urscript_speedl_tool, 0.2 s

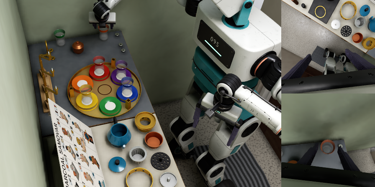R -131 1248 1512, -2 82 57, 100 0 3, 73. L 318 1094 749, 0 100 0, -83 0 55, 128. Base. Camera 1352, 4 76 65, 100 -5 0

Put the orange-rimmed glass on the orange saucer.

speedl(in_tool([-0.002, -0.001, 0.077, 0.00, 0.00, 0.00]), a=5) # right
rq_move(109) # right
speedl(in_tool([0.000, 0.000, 0.000, 0.00, 0.00, 0.00]), a=5) # left
rq_move(0) # left
set_base([0.000, 0.000, 0.00])
